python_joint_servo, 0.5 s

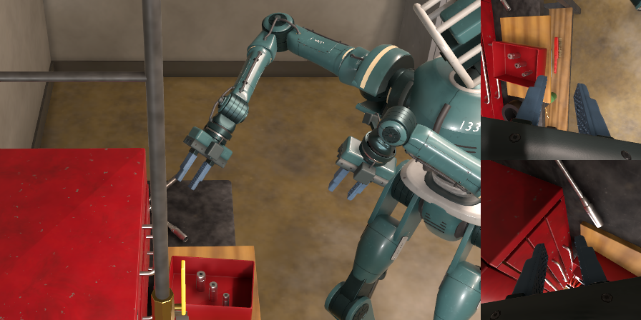R joints 68 92 -79 114 54 -33 -20, 501 -445 124, 79 1 -62, -54 48 -69, 34. L joints 109 18 -78 89 -74 85 -73, 449 -42 318, 14 -37 -92, -49 78 -39, 34. Torso joints 394. Camera 1530 587 1426, -58 -49 -65, -67 74 4
right.servo_j([1.183, 1.614, -1.386, 1.994, 0.939, -0.581, -0.343])
right.gripper.move(0.034)
left.servo_j([1.902, 0.313, -1.355, 1.552, -1.288, 1.479, -1.274])
left.gripper.move(0.034)
torso.move(0.394)

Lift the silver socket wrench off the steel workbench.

right.servo_j([1.287, 1.266, -1.314, 1.751, 1.161, -1.202, -0.714])
right.gripper.move(0.038)
